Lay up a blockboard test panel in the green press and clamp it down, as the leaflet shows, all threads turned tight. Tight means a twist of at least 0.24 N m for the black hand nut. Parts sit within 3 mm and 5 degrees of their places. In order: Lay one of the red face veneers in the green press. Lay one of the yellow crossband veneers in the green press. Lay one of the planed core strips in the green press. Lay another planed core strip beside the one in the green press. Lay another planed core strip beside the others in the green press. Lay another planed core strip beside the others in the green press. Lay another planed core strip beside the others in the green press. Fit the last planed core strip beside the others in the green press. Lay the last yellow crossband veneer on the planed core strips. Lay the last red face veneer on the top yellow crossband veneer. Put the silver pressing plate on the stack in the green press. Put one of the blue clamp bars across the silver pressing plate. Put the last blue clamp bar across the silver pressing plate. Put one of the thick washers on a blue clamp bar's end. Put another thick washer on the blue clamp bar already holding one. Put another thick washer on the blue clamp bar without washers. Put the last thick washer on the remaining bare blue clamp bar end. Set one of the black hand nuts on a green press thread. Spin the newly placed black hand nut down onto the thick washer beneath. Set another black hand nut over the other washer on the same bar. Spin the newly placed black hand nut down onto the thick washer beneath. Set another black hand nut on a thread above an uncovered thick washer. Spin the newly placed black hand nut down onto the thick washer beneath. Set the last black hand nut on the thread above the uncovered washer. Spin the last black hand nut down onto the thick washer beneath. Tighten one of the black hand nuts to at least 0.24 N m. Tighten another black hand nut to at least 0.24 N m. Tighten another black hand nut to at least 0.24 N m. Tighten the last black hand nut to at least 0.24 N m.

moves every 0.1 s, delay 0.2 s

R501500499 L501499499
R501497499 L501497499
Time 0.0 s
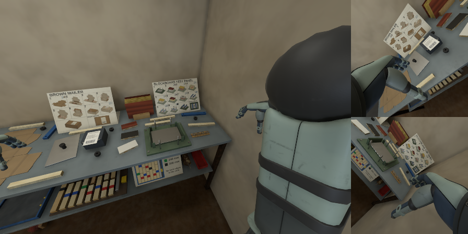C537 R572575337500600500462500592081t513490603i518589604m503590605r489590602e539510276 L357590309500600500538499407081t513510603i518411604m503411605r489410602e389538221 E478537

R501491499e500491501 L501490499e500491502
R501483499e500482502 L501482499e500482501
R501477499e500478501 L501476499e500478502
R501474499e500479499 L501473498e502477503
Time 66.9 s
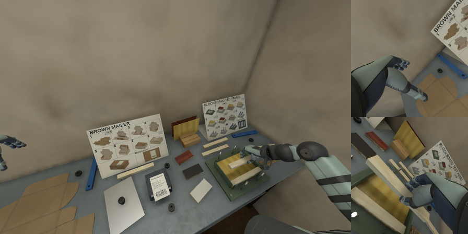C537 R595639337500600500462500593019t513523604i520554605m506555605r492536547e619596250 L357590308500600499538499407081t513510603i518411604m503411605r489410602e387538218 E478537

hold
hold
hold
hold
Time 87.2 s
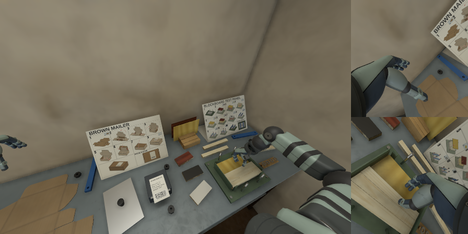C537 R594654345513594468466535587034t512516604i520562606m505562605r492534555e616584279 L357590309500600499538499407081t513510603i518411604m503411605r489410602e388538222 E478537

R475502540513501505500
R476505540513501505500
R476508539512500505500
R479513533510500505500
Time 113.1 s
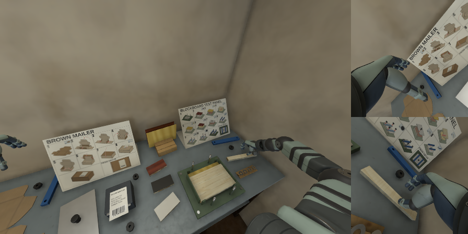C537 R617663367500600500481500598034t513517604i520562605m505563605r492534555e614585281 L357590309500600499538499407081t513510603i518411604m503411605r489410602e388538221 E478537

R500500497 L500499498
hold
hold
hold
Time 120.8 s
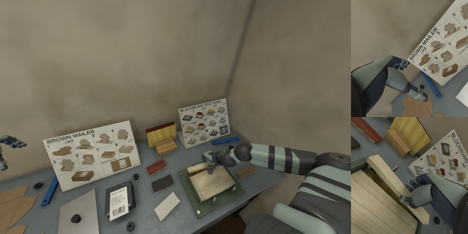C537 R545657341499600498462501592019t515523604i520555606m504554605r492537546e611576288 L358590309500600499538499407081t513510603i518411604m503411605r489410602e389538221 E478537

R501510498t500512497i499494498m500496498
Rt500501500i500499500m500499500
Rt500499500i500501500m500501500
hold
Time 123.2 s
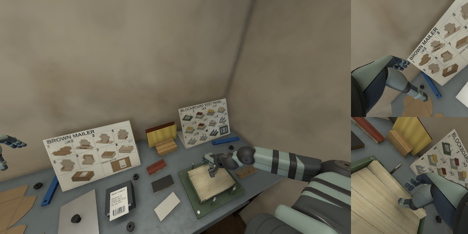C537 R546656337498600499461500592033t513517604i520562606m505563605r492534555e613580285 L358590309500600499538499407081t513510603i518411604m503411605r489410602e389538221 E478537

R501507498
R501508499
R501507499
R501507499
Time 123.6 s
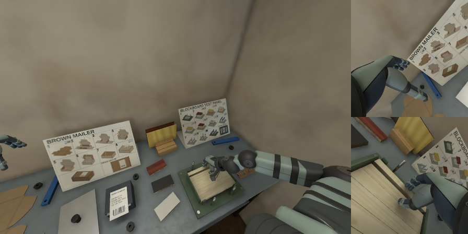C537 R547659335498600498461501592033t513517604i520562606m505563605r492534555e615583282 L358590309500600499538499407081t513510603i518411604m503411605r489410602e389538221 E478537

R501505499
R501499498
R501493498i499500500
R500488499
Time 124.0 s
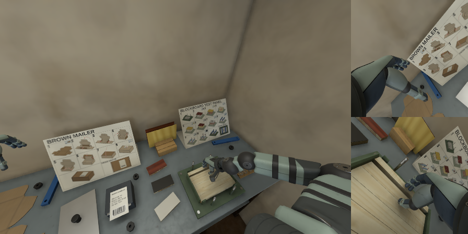C537 R547661336498600499461500592032t513517604i520562605m505562605r492534555e614582283 L358590309500600499538499407081t513510603i518411604m503411605r489410602e389538222 E478537

R500487498
R500491498
hold
hold
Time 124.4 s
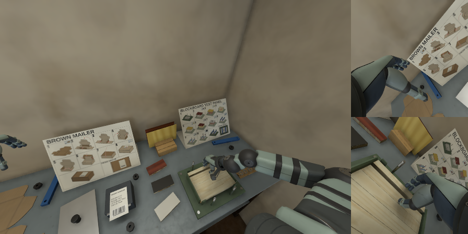C537 R547657335498600498461501592033t513517604i519562605m505563605r492534555e615583281 L358590309500600499538499407081t513510603i518411604m503411605r489410602e389538221 E478537

hold
hold
R501499499
R500501502497500499500t499503500i500497500m500497500
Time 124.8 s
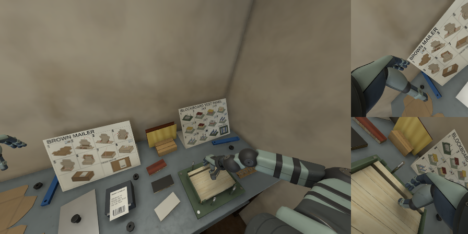C537 R547657335498600498461501592033t513517604i519562605m505563605r492534555e615583281 L358590309500600499538499407081t513510603i518411604m503411605r489410602e389538221 E478537

R498504508492500496500t500503500i500498500m500498500
R496507512489500493500t500510498i500495499m500495499r500500498
R495508513488500492500t500501500i501499500m500498500r500499500
R495507511489500493500t500504499i500497499m500497499r500499500
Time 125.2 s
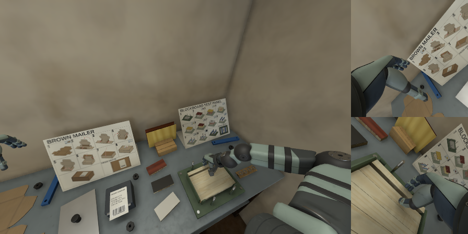C537 R546658338502600490461510592028t513519604i519560605m505560605r492534555e610575289 L357589309500600500538500407081t513510603i518411604m503411605r489410602e388538222 E478537

R497506506493500495500t500497501i500501500m500500501r500500501
R499507502496500498500
R500508500
R501506500
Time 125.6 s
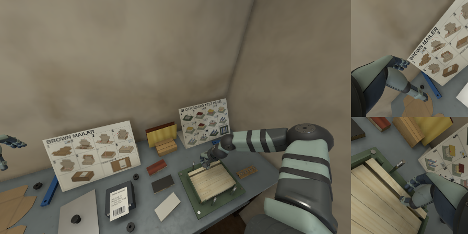C537 R545662341511597476463526589023t513522604i520558605m505558605r492533555e596563303 L358590309500600499538499407081t513510603i518411604m503411605r489410602e389538221 E478537

R501503500
R500501499
R500500499
hold
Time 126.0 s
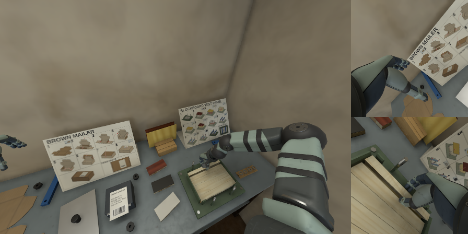C537 R544664342511596476463527589025t513521604i520559605m505558606r492534555e594564306 L358590309500600499538499407081t513510603i518411604m503411605r489410602e389538221 E478537

hold
R500500499
R499501499t500502500i500499500m500497499
Rt500505500i500496500m500494499
hold
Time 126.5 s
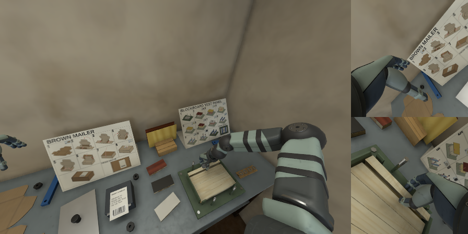C537 R544665342511596476463526589026t513520604i520559605m505558606r492534555e594564306 L358590309500600499538499407081t513510603i518411604m503411605r489410602e389538221 E478537

Rt501506500i500496500m500495500
R501501499t501506499i500496500m500496500
Rt501507499i500496500m500496500
Rt501503499i500496500m500501500
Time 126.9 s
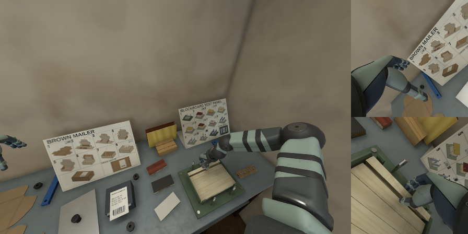C537 R544664342511596476463527589019t512521605i520554605m505552605r492534555e594564306 L358590309500600500538499407081t513510603i518411604m503411605r489410602e389538221 E478537

Ri500496500
Ri500496500
Rt501510498i500498499m500496499
Rt502517496i499496498m499492498r500500498
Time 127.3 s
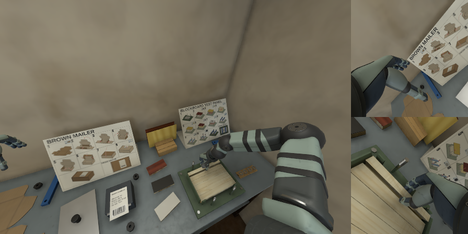C537 R544665342511596476463527589018t512521605i520550605m505552605r492534555e594564306 L358590309500600499538499407081t513510603i518411604m503411605r489410602e389538221 E478537

Rt502523493i499493497m499490496
Rm499492496r500500497
hold
Rr500500498
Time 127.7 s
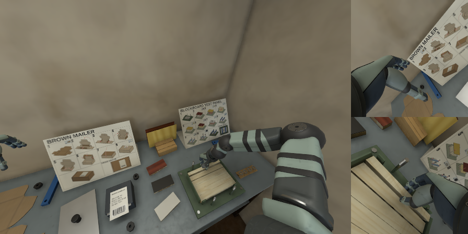C537 R544664342511596476463527589014t512523604i520550605m505550605r492534554e594564306 L358590309500600500538499407081t513510603i518411604m503411605r489410602e389538222 E478537

Rr500500498
Rr500500498
hold
R501499499i498492497r500500498
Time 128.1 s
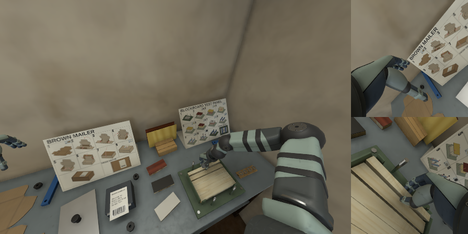C537 R544664342511596475463527589014t512524604i520550605m504550605r492534551e594564306 L358590309500600499538499407081t513510603i518411604m503411605r489410602e389538221 E478537

R501496499
R501491499
R501488498t502519494m500491496r500501499
R501488498
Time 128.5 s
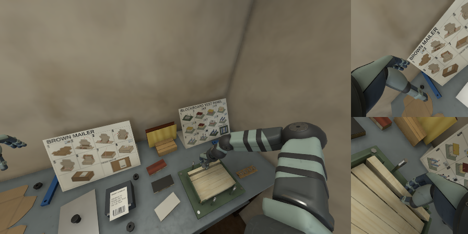C537 R544664341511596476463527589013t512524604i520550605m504550605r492534549e594563305 L358590309500600499538499407081t513510603i518411604m503411605r489410602e389538221 E478537

R500489498
R500492499500500499500t502518494r500501499
hold
hold
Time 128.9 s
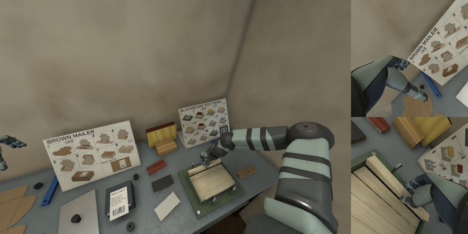C537 R544659341511596476463526589013t512525604i520550605m505550605r492535548e595561304 L358590309500600499538499407081t513510603i518411604m503411605r489410602e389538221 E478537

R500499499
hold
hold
R501497497494500497500
R502494496487500493500
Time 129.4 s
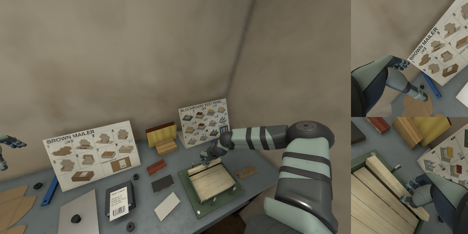C537 R544658341511596476463527589013t512524604i520550605m505550605r492536547e595561304 L358590309500600499538499407081t513510603i518411604m503411605r489410602e389538221 E478537

R501495496484500492500
R501497495484500492500
R502499494484500492500
R503500493484500493500
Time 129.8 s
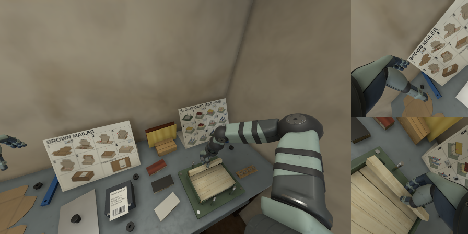C537 R544657340519590461466544583013t512525604i520550605m505550605r492536547e587557308 L358590309500600499538499407081t513510603i518411604m503411605r489410602e389538221 E478537

R503501493484500493500
R503502493484500493500
R503502494485500493500
R503501494486500494500
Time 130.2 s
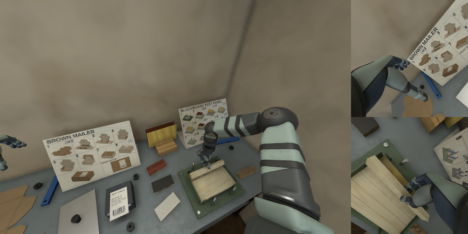C537 R546657337528577442471564571013t512525604i520550605m505550605r492536547e575555314 L358590309500600499538499407081t513510603i518411604m503411605r489410602e389538221 E478537

R501501496491500497500
R501501498497500499500
hold
hold
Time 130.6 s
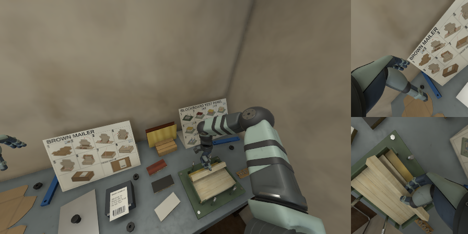C537 R547657334534559427478581555013t512525604i520550605m505550605r492536547e565558318 L358590309500600499538499407081t513510603i518411604m503411605r489410602e389538221 E478537

hold
hold
hold
hold
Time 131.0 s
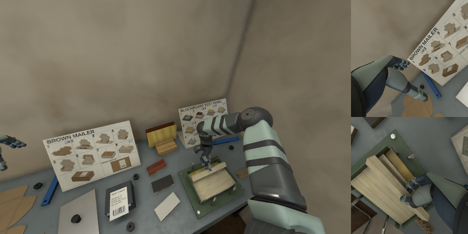C537 R547657334534558426478581554013t512525604i520550605m505550605r492536547e564558319 L358590309500600500538499407081t513510603i518411604m503411605r489410602e389538221 E478537

R501503499500501501500
R502506499
R502506499500501502500
R502505499t501513497i499493498m500493497
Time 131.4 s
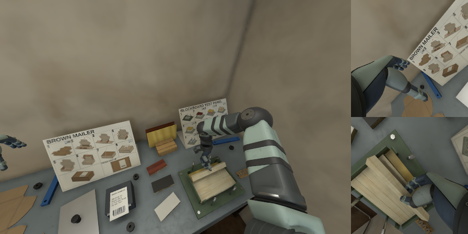C537 R547658334534559426478581554013t512525604i520550605m505550605r492536547e565559318 L358590309500600499538499407081t513510603i518411604m503411605r489410602e389538221 E478537

R502499496t500505499i500498499m500497499
R503493494t500499500i500501500m500501500
R501494499
R498498504i500501500m500501500
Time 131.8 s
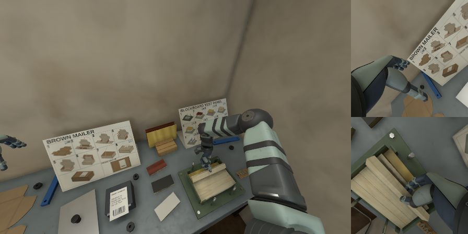C537 R548660333532559426477581554014t512524605i520550605m505550605r492536547e566560318 L358590309500600499538499407081t513510603i518411604m503411605r489410602e389538221 E478537

R496500507t500499500i500501500m500501500
R496501508t500497500i500503500m500503500
R497504506t500493500i500508500m500508500r500499502
R498507503t501492500i500511500m500511500r500499504
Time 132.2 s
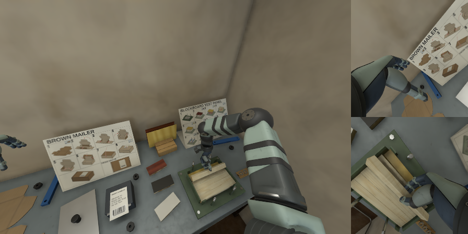C537 R547658335532559426477581554018t512522605i520553605m505553605r492536547e564559319 L358590309500600499538499407081t513510603i518411604m503411605r489410602e389538221 E478537

R500507501501500501500t501495500i500508500m500508500r500498505
R502506498r500499505
R503504495500500500500r500500504
R502501494r500500503
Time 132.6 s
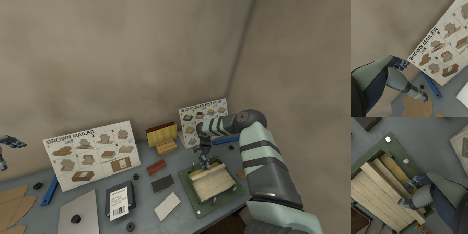C537 R546661337532559426477580555035t512515605i520562605m505563605r492534551e562561320 L358590309500600499538499407081t513510603i518411604m503411605r489410602e389538221 E478537

R501497499502500501500
R499493503504500502500
R500491500509500504500
R502490497513500505500
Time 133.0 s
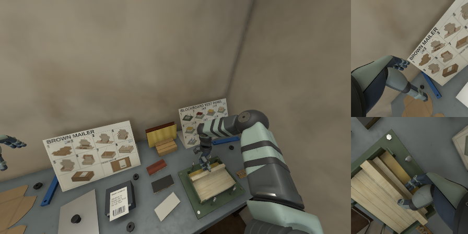C537 R546662336531560427476580556036t513515605i520563605m505564605r492534555e564561319 L358590309500600499538499407081t513510603i518411604m503411605r489410602e389538221 E478537

R503489495515500506500e535491485
R503489495516500507500t500501500
R503491496515500507500i500499500m500499500
R502493496515500507500t500501500
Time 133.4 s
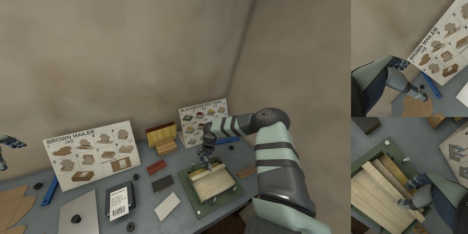C537 R546658336527575439471567569036t513515605i520563605m505564605r492534555e576557314 L358590309500600499538499407081t513510603i518411604m503411605r489410602e389538221 E478537

R502496495515500507500
R502498494515500506500
R502498494516500506500
R503499494516500507500
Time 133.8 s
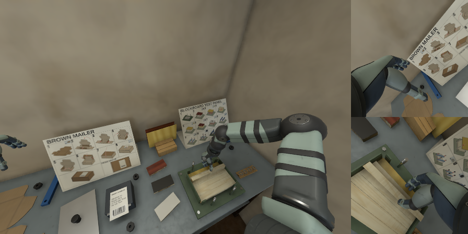C537 R547655335517589459465545582035t513515605i520563605m505563605r492534555e591557305 L358590309500600499538499407081t513510603i518411604m503411605r489410602e389538221 E478537

R503499493515499507500
R502499494515499507500
R501500494515500507500
R501500494514500506500e525571453
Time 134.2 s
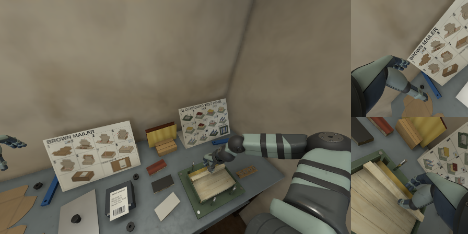C537 R547655334508598481461520590035t513516605i520562605m505563605r492534555e606566294 L358590309500600499538499407081t513510603i518411604m503411605r489410602e389538221 E478537

R501500496509500504500e512548467
R502501497e503512489
R500501499e500498501
Re501497502
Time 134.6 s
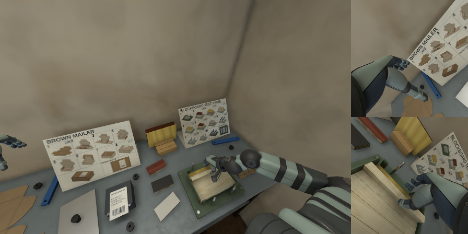C537 R547655333500600501461499592035t513516605i520562605m505563605r492534555e616590277 L357590309500600499538499407081t513510603i518411604m503411605r489410602e388538222 E478537

hold
hold
R502504496t500501500i500499500m500499500
R503508495500500499500t500504500i500498500m500498500
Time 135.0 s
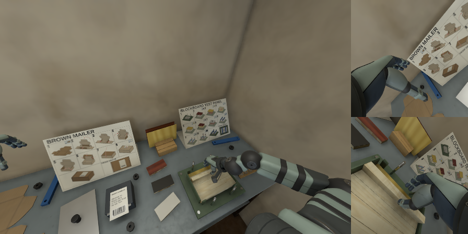C537 R548655333500600501461499592035t513516605i520562605m505563605r492534555e616590276 L358590309500600499538499407081t513510603i518411604m503411605r489410602e389538221 E478537

R503509496t500501500i500499500m500499500
R501507499
R501504499
hold
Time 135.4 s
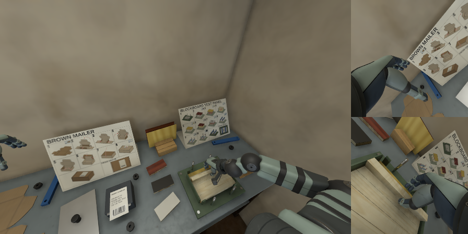C537 R548658332501600501461500592031t513518605i520561605m505561605r492534555e616591276 L358590309500600499538499407081t513510603i518411604m503411605r489410602e389538221 E478537

hold
Rt500502500i500499500m501498500
Rt500505500i500495500m501495500
Rm500495500
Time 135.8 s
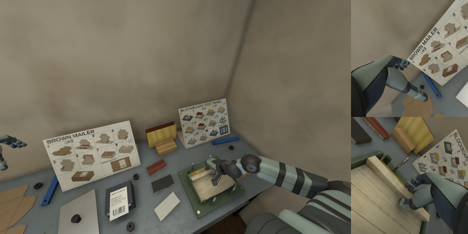C537 R548659332501600501461500592032t513517605i520561605m505561605r492534555e616591275 L358590309500600499538499407081t513510603i518411604m503411605r489410602e389538221 E478537

Rt500505500i500495500m500495500
Rt500505500i500495500m500495500
Rt500504500i500495500m500495500
Rt500504500i500495500m500495500
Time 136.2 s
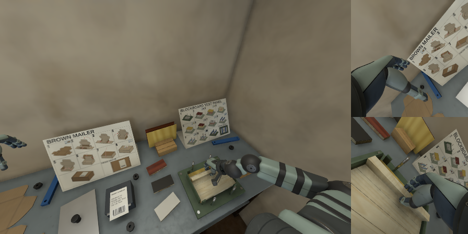C537 R548659332501600500461500592021t513522605i520556605m505556605r492534555e616591275 L358590309500600499538499407081t513510603i518411604m503411605r489410602e389538221 E478537

Rt499500500i500495500m500494500
Rt500506498i500498499m500498499
Rt501514496i499496498m499496497r500500498
R500500499499500499500t502520493i499494497m499494496
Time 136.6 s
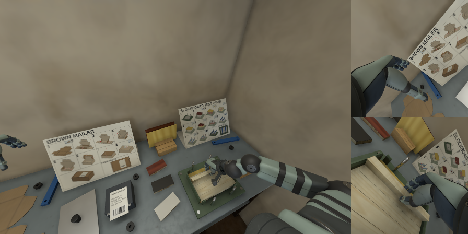C537 R548659332501600501461500592015t513523605i520551606m506551606r492534555e616591275 L358590309500600499538499407081t513510603i518411604m503411605r489410602e389538221 E478537

R500498500494500497500t502518494r500500497
R501497501488500495500i499492497m500492496e479437548
R501497501487501494500r500500498
R500498500488501495500t501516495r500500498
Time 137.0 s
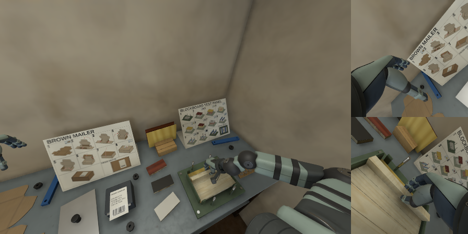C537 R548659332503600494460507592013t513526604i520552605m505552605r492534553e614584282 L357589309500600500538499407081t513510603i518411604m503411605r489410602e388538222 E478537

R501498500489501495500
R501498500489500495500m499492497r500500498
R501499500489500495500
R500499500489501496500i498492498r500500498
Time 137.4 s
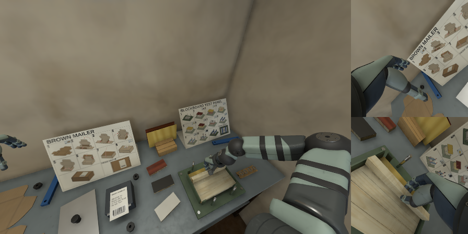C537 R548659332511596476463527589013t513526604i520552605m506552605r492534551e604564296 L358590309500600499538499407081t513510603i518411604m503411605r489410602e389538221 E478537

R500500500489501496500
R500500501490500495500
R501500501490500495500r500501499
R501500500489500496500
